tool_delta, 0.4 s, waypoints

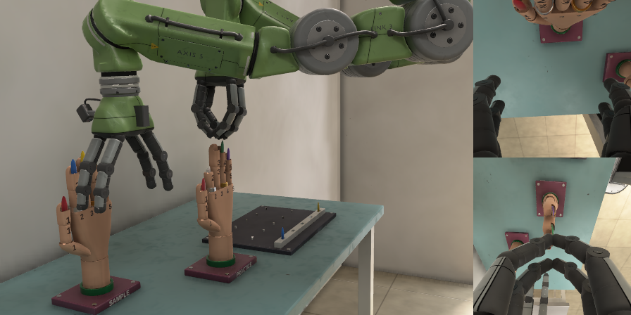R -39 109 966, -9 98 -19, 92 1 -40, 0, tips 19 -4 147, 18 6 146, -18 6 147, -18 -6 147. L -175 178 782, 1 100 0, 54 0 84, 126, tips 18 74 147, 18 -74 147, -18 -74 147, -18 74 147. Base. Camera 1185, -1 16 99, 100 3 0

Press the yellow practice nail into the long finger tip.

R637535504500508503514t500489500i500509501m500509500r500491500 L500501499 B500500500
